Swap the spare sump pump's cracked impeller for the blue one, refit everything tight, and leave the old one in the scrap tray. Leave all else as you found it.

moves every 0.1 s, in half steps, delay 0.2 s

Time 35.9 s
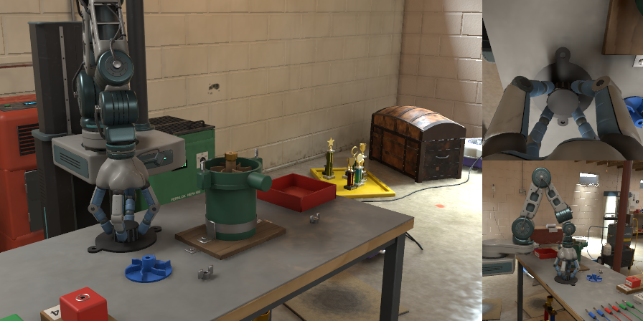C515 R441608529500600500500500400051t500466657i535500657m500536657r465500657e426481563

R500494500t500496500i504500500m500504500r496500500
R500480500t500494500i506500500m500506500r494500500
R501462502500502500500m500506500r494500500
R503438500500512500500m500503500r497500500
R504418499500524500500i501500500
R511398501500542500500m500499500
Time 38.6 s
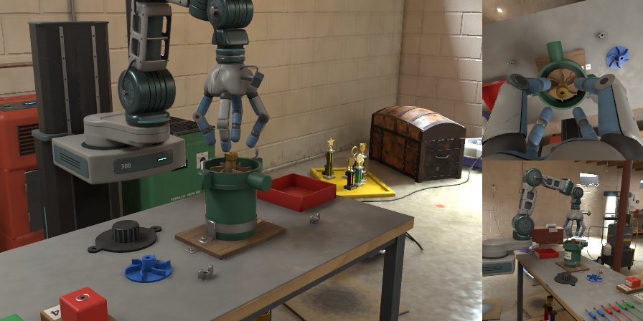C515 R497560535500600500402500519065t500458657i542500658m500542657r458500658e451479588

R500524500t500512500i487500500m500488500r513500500
R500512500500500500500t500512500i487500500m500488500r513500500
Rt500512500i487500500m500488500r513500500
Rt500502499i496500498m500496498r504500498
Rt500508496i486500493m500487494r514500493
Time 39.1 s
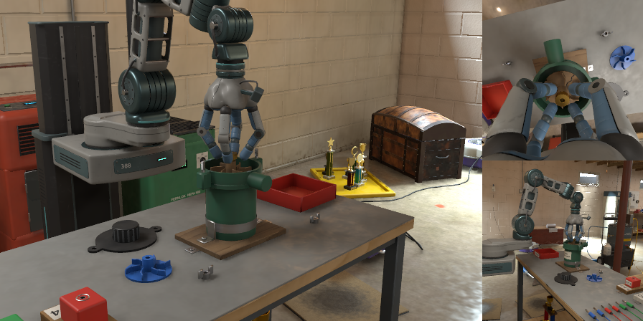C515 R497567535500600500402500519033t500474657i526500658m500526658r474500658e452479586

Rt500514492i477500487m500477487r524500486
R500498500i478500488m500479489r523500488
Ri480500489
Rt500512494
R500496500
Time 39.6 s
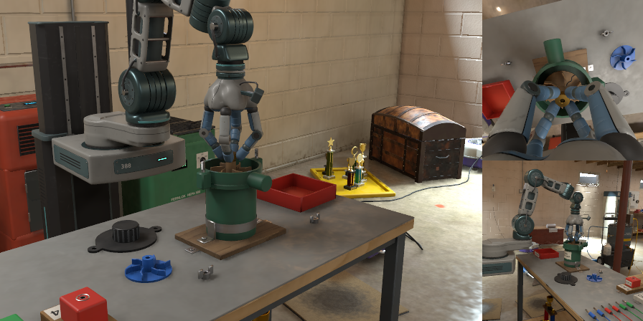C515 R497568535500600500402500519020t500480656i519500656m500519656r480500657e453479586

R500494500
hold
Rt500513493i478500488m500479488r523500487
Rt500515492i475500486m500476486r526500485
Rt500517491i473500483m500473484r529500482
R500494500500476500500t500518490i471500482m500472482r530500481
R500494500500434500500
R500494500500402500500
R500494500500392500500
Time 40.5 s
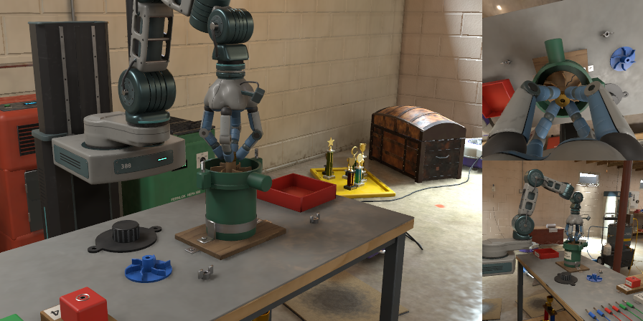C515 R497568535500600500401500512019t500481656i519500656m500519656r481500657e452479586

R500494500500390500500
R499494498502390499500e480500483
R499494498502390499500
R499494498500392500500
R499494498500392500500
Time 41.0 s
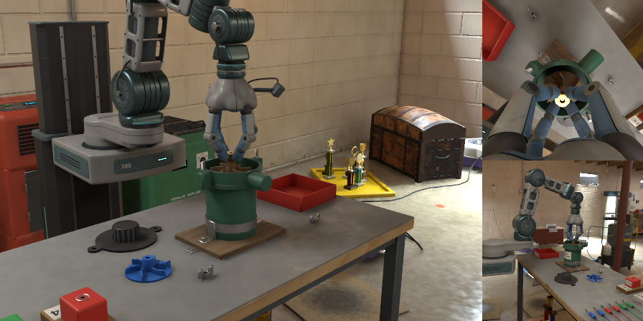C515 R498568535500600500433500425019t500481656i519500656m500519656r480500657e449479583

R499494498500390500500
R499494498502390499500
R499494498502392499500
R499494498500392500500
R499494498500392500500
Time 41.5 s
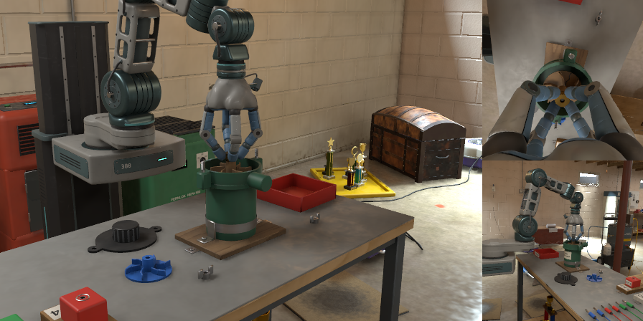C515 R498568535500600500529500404019t500481656i519500656m500519656r480500657e446479579

R499494498500390500500
R499494498500390500500
R499494498500392500500
R499494498500392500500
R499494498500390500500
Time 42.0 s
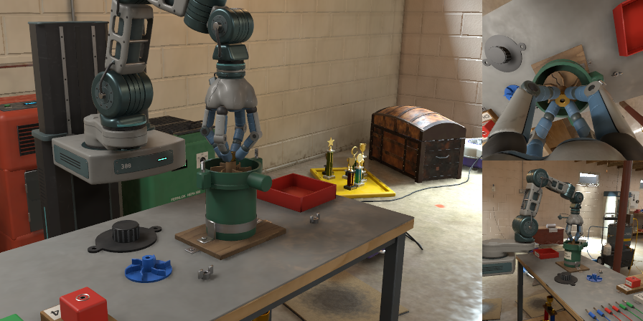C515 R497568535500600500593500464019t500481656i519500656m500519656r481500656e443480576

R499494498500390500500
R500494497499392498500
R500494497499392498500
R500494497500392500500t500517491
R500494497500390500500
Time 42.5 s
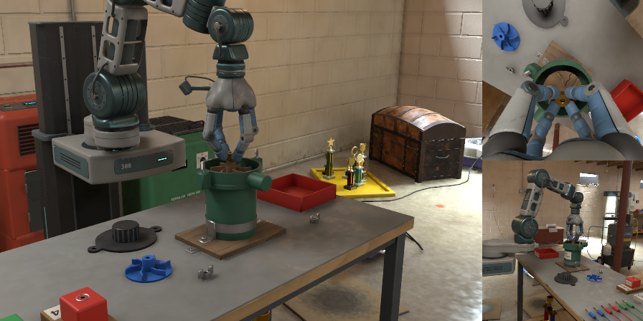C515 R497567535500600500574500568019t500481655i519500656m500519656r481500656e441480574

R500494497500390500500
R500494500499392498500
R500494500499416498500
R500494500500458500500
R502494499500488500500
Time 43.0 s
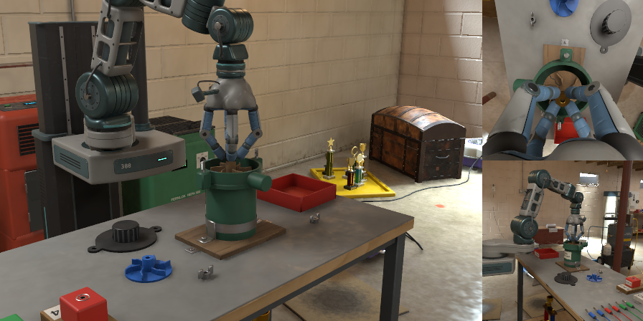C515 R497567535500600500482500598019t500481656i519500656m500519656r481500657e439481572

hold
hold
R500500500500500500500
hold
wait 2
R500500500
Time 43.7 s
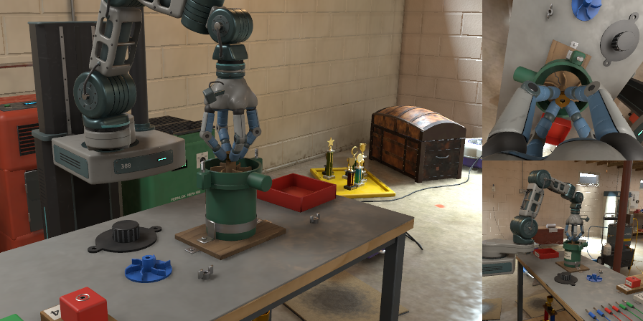C515 R497568535500600500463500593019t500481655i519500656m500519656r481500656e439481572

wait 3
R500496500500504500500t500512494i479500488m500480489r522500488
R499494498500514500500t500503498i494500497m500494497r507500497
R499494498500550500500t500499500i501500500m500501500r499500500
R500494500500588500500t500497500i503500500m500503500r497500500
R502496499500606500500
R500498500500610500500
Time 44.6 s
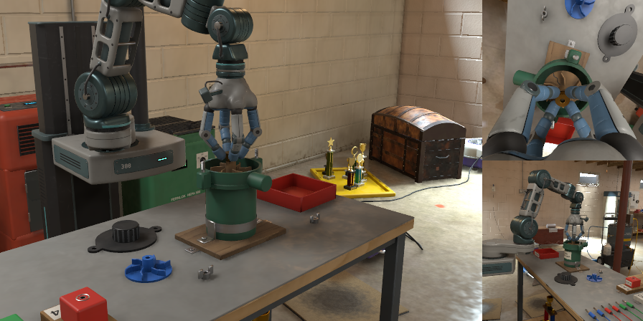C515 R497567535500600500479500598022t500479656i520500657m500521656r479500657e439481572

R500500500500610500500
R500500500500610500500
R500502500501610502500
R500500500501610502500
R500500500500610500500
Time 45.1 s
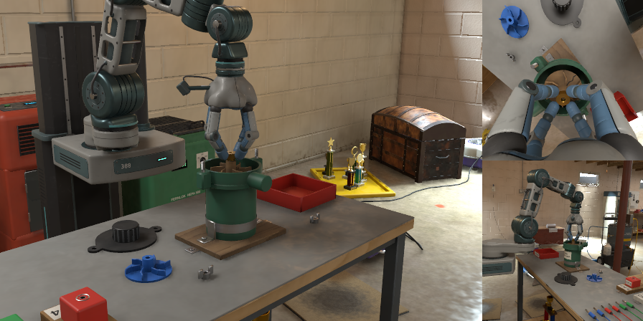C515 R497567535501600500571500570026t500478656i522500657m500523656r477500657e441480574

R500500500500610500500
R500500500500610500500
R500500500500610500500
R500500500500610500500
R500500500500610500500
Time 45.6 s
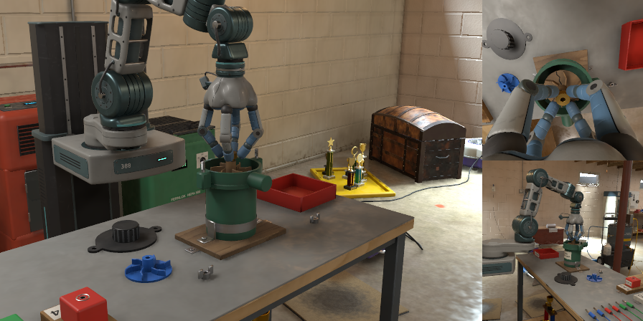C515 R497567535500600500597500476026t500477656i523500657m500523656r477500657e443480577

R500500500500610500500
R500498500500610500500
R499498498500610500500t500501500
R500500500501610502500
R500500500500610500500
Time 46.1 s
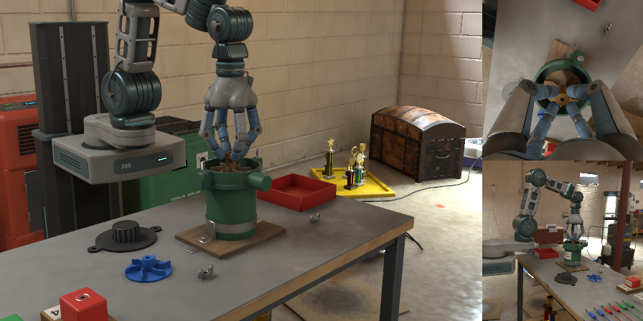C515 R498567535500600500530500405027t500477656i522500657m500523656r477500657e446479581

R500500500500610500500
R500500500500610500500e507500508
R500500500500610500500
R499500498500610500500t500499500i502500500r498500500
R500500500500602500500m500501500
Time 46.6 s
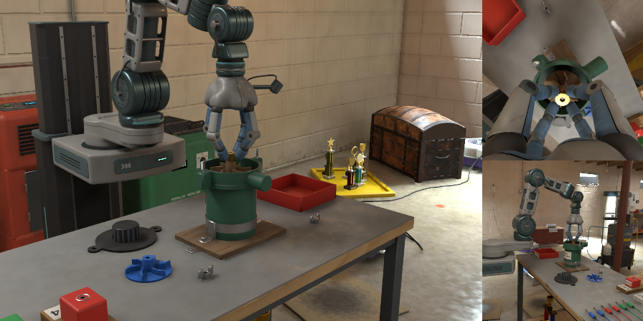C515 R498567535500600500434500425026t500478656i522500657m500523656r477500657e449479584

R500500500500564500500
R500500500500524500500t500499500m500502500r499500500
Rt500498501i502500501m500502501r499500500
Rt500497501m500502501r499500500
Rm500502501r499500500
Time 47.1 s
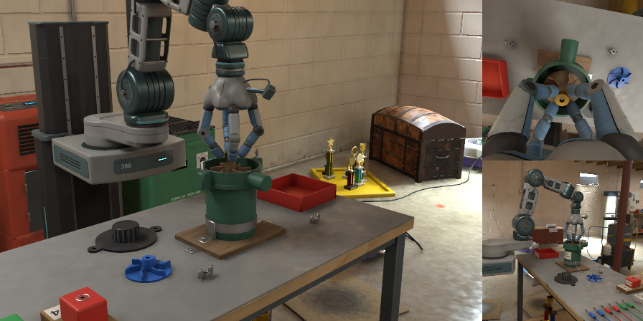C515 R497567535500600500401500485028t500477656i524500657m500524656r475500657e452479586

hold
Ri501500500
R500502500
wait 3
Rt500510500i490500500m500491500r509500500
Rt500502499i495500498m500496498r504500498
Rt500502500i496500500m500497500r503500500
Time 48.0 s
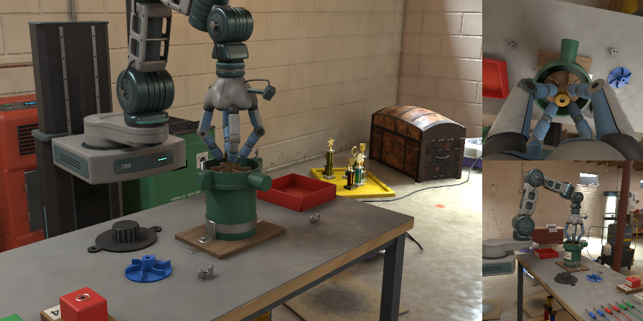C515 R497567535500600500401500485033t500474657i526500657m500526657r474500657e452479586

Ri498500500
Rt500506498i492500497m500492497r508500497
Rt500511496i484500493m500484493r516500493
Rt500512495i483500491m500483491r518500491
Rt500508497i487500494m500487494r514500494
R500498500500476500500
